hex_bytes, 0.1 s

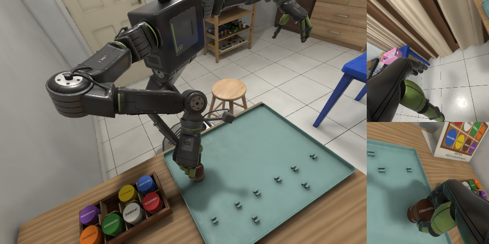R -44 505 258, 1 100 1, -33 1 -94, 29, tips 15 16 124, 16 76 125, 6 44 71, -10 40 63, -21 39 57. L 402 361 764, 0 100 0, -78 0 63, 96, tips 15 12 123, 21 -106 124, 4 -106 125, -13 -107 122, -28 -104 102. Base. Camera 570, -12 73 68, 99 17 0

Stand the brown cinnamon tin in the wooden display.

800800758800800800DB57FB8107FF8027F07F98008007F18008008008008077F1800800800800800800000800800800800800800800800800800800800800800800800800800
